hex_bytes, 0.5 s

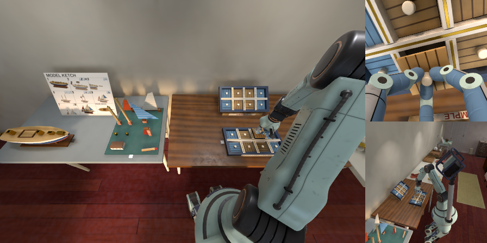R 481 650 385, 8 99 7, -70 1 71, 9, tips 0 -11 146, 11 7 146, -11 7 146. Base. Camera 713, 0 82 58, 100 0 0

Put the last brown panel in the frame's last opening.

84C7E989E81E85A7FBFFF800800800800800800800800800800800800
